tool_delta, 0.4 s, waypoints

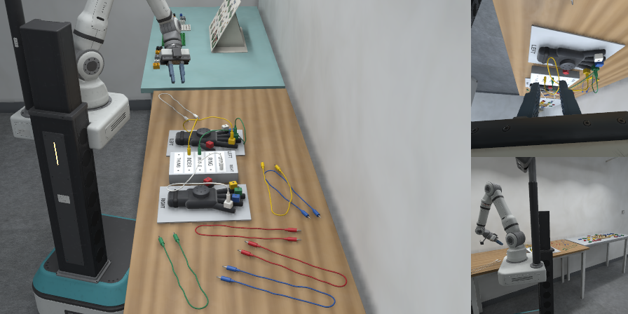R -211 862 2040, 16 70 -70, 94 10 32, 28. Base. Camera 1051, 1 51 86, 100 -1 0

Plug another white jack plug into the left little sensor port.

R598527501474482493500 B500500500
